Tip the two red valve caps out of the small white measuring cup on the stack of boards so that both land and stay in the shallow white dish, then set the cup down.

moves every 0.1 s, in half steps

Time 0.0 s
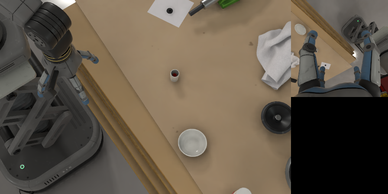C569 R455738355499600500443500582126t500427623i572500623m500572623r428500623e399665392

R500498500t500501500i499500500m500499500r501500500
Rt500504501i495500501m500495501r505500501
Rt500522505i481500505m500478505r519500505
Rt500535506i480500504m500478505r520500504
Rt500536503i482500503m500478503r518500503
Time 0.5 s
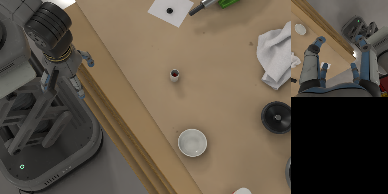C569 R455738355499600500443500582097t500446628i559500627m500557627r441500627e399665392

Rt500539496i488500501m500478501r512500501
Rt500539487i491500499m500478499r509500499
Rt500536481i492500499m500478498r508500499
Rt500532473i493500498m500479496r507500498
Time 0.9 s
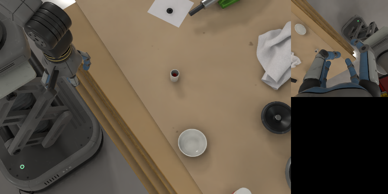C569 R455738355499600500443500582016t500500614i544500627m500529627r456500627e399665392

Rt500525474i493500498m500480494r507500498
Rt500519478i494500498m500480493r506500498
Ri494500497m500481491r506500497
Rt500505491m500482490
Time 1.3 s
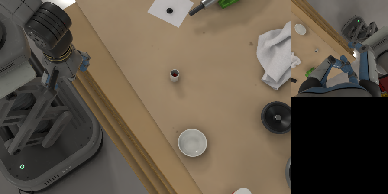C569 R455738355499600500443500582000t500521592i536500624m500510621r464500624e399665392

Rt500502493m500483489
Rm500483489
Rm500484488
R498498499m500484487
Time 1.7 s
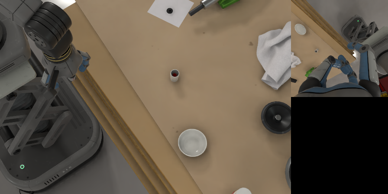C569 R455738355499600500443500582000t500521588i535500623m500503615r465500623e399665392

Rm500485487
R498498499m500485486
Rm500486486
Rm500486486
R500500500m500487486
R503504502498500503500m500488486
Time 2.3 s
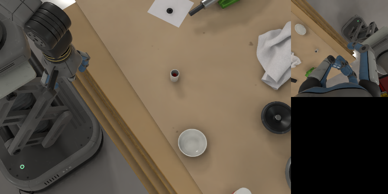C569 R455738355499600500443500582000t500521586i535500623m500499607r465500623e399665392

R510510507495500506500m500488486
R518520516490498510500m500489486
R528532526484498515500m500489486
R537548537476496519500m500489485
